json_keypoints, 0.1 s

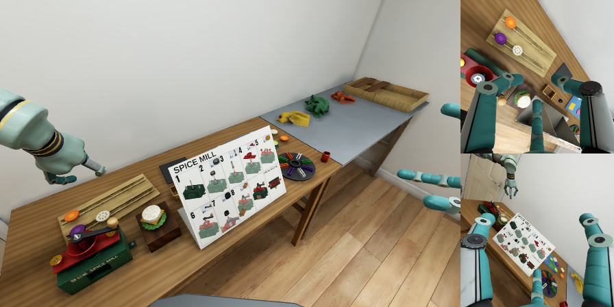R 361 -290 463, 44 90 -7, 90 -43 10, 142, tips 0 -82 147, 71 41 147, -71 41 147. L 457 421 307, 43 21 -88, 80 37 47, 54, tips 0 35 147, 30 -17 147, -30 -18 147. Base. Camera 109 6 669, 77 6 -63, 7 -100 0
{"right": {"points": [308.2, -397.9, 470.9, 288.1, -255.4, 454.8, 433.5, -325.4, 470.3], "thumb": [0.0, -81.8, 146.7], "index": [70.7, 40.8, 146.7], "middle": [-70.7, 40.8, 146.7]}, "left": {"points": [405.7, 396.3, 412.6, 486.2, 434.8, 324.4, 427.4, 407.5, 289.5], "thumb": [0.0, 35.0, 146.7], "index": [30.0, -17.2, 146.9], "middle": [-30.0, -17.9, 147.1]}, "base": [0.0, 0.0, 0.000]}

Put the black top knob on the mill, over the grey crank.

{"right": {"points": [309.1, -397.9, 470.8, 289.1, -255.4, 454.5, 434.4, -325.4, 470.1], "middle": [-70.7, 40.8, 146.8]}, "left": {"points": [406.5, 396.2, 412.3, 487.1, 434.7, 324.1, 428.1, 407.4, 289.1], "thumb": [0.0, 35.2, 146.7], "index": [30.1, -17.1, 146.9], "middle": [-30.0, -18.0, 147.0]}, "base": [0.3, 18.4, -0.102]}
